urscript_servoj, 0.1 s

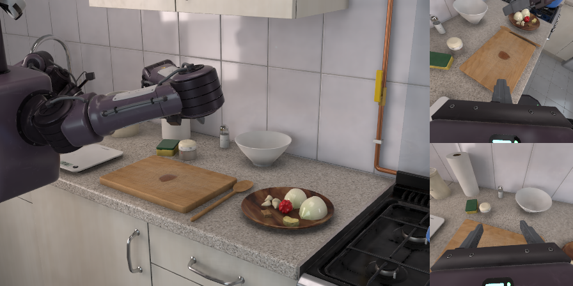R joints 120 60 -113 126 -45 -26 -53, 564 -141 208, 78 25 -58, 35 -94 6, 82. L joints 51 62 -37 128 -70 3 -91, 445 93 167, 29 -65 -70, -88 -47 7, 0. Torso joints 745. Camera -578 -1154 668, 74 59 -33, 62 -79 -2
servoj([2.0928, 1.0425, -1.9757, 2.2074, -0.7796, -0.4583, -0.9178]) # right
rq_move(65) # right
servoj([0.8926, 1.0735, -0.6408, 2.2348, -1.2176, 0.0499, -1.5960]) # left
rq_move(255) # left
set_torso([0.745])

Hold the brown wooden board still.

servoj([2.0316, 0.8063, -1.9430, 2.0760, -0.8353, -0.4724, -0.7564]) # right
servoj([0.9550, 1.0202, -0.7366, 2.2561, -1.2730, -0.0591, -1.5090]) # left
